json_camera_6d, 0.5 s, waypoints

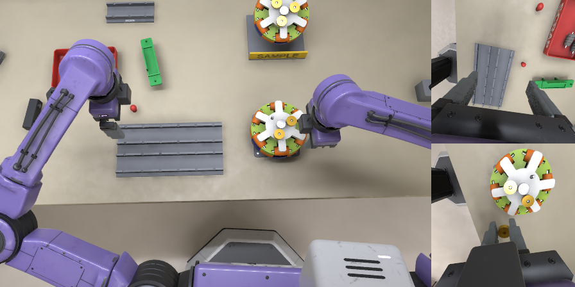R 219 -14 868, 0 29 96, -6 -95 29, 25. L -216 -68 839, 0 29 96, -3 -96 29, 94. Base. Camera 963, 0 -29 -96
{"right": {"position": [0.219, -0.014, 0.868], "rotation": [-0.998, 0.054, -0.016, -0.057, -0.955, 0.292], "gripper": 0.025}, "left": {"position": [-0.216, -0.068, 0.839], "rotation": [-1.000, 0.030, -0.010, -0.031, -0.957, 0.287], "gripper": 0.094}, "base": [0.000, 0.000, 0.000]}

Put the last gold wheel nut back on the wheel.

{"right": {"position": [0.131, -0.074, 0.899], "rotation": [-0.997, 0.077, -0.027, -0.082, -0.955, 0.285], "gripper": 0.015}, "left": {"position": [-0.216, -0.069, 0.840], "rotation": [-1.000, 0.030, -0.008, -0.031, -0.957, 0.288], "gripper": 0.094}, "base": [0.000, 0.000, 0.000]}
